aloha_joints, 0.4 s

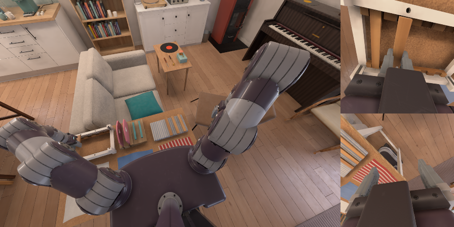R joints 52 7 26 118 0 30 -23, 246 -421 252, 0 1 -100, -48 -88 0, 94. L joints 42 55 23 68 0 34 -43, 408 506 80, -1 -1 -100, 0 -100 1, 21. Torso joints 759. Base. Camera 7 -20 860, 50 -16 -85, -30 -95 0
[0.741, 0.966, 0.401, 1.191, 0.005, 0.593, -0.746, 0.22, 0.901, 0.125, 0.449, 2.054, 0.004, 0.522, -0.406, 1.00, 0.759, 0.000, 0.000, 0.000]

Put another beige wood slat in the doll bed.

[0.743, 0.994, 0.401, 1.172, 0.005, 0.582, -0.748, 0.00, 0.901, 0.125, 0.449, 2.054, 0.004, 0.522, -0.406, 1.00, 0.759, 0.000, 0.000, 0.000]
